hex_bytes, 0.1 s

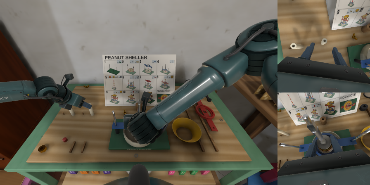R 3 407 320, -3 70 71, 100 0 5, 43. L -275 428 416, 18 87 46, 93 0 -36, 60. Base. Head 0 40. Camera 549, 0 64 77, 100 0 0

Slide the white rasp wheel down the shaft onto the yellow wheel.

7F980580C800800800A1880080080080080080073A800800800800800
